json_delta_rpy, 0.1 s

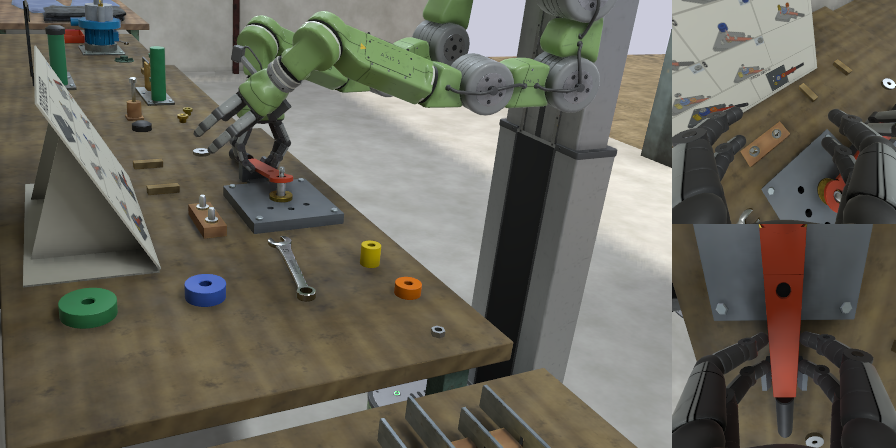R 552 -126 943, 0 5 -100, 100 2 0, 33, tips 18 -24 146, 18 25 146, -18 25 146, -18 -24 146. L 679 23 1062, 54 -46 -70, -65 -76 0, 95, tips 19 57 147, 18 -54 147, -18 -54 147, -18 55 147. Base. Camera 1017 1225 1424, -40 -83 -39, -91 41 7

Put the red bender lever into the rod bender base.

{"right": {"position": {"x": 2.7, "y": -1.1, "z": 10.9}, "rotation": {"roll": 0.4, "pitch": 0.2, "yaw": 4.9}, "grip": 0.36, "thumb": {"thumb_x": 0.0, "thumb_y": -1.5, "thumb_z": 0.1}}, "left": {"position": {"x": 4.1, "y": -0.6, "z": -6.5}, "rotation": {"roll": -0.3, "pitch": -0.2, "yaw": 0.6}, "grip": 0.64, "thumb": {"thumb_x": 0.0, "thumb_y": -2.9, "thumb_z": 0.0}, "index": {"index_x": 0.0, "index_y": 3.9, "index_z": 0.0}, "middle": {"middle_x": 0.0, "middle_y": 3.9, "middle_z": 0.0}, "ring": {"ring_x": 0.0, "ring_y": -3.6, "ring_z": 0.0}}}
